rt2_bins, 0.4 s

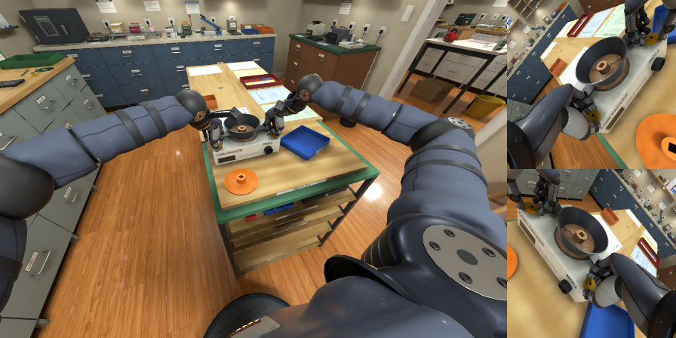R 574 -368 906, 0 0 -100, 98 22 0, 19, tips 15 31 124, 21 66 125, 4 65 125, -13 60 122, -27 61 109. L 611 -154 906, 0 0 -100, -85 52 0, 20, tips 15 -29 124, 22 -65 126, 4 -62 126, -12 -57 122, -28 -60 109. Base. Head -28 46. Camera 121 -38 1286, 61 -33 -72, -47 -88 0

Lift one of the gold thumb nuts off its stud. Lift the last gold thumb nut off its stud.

0 128 128 128 128 128 128 181 127 115 131 128 138 130 128 135 129 128 132 128 128 132 128 128 128 128 128 128 128 180 127 138 130 128 120 129 128 122 129 128 123 128 128 124 128 128 128 128 128 128
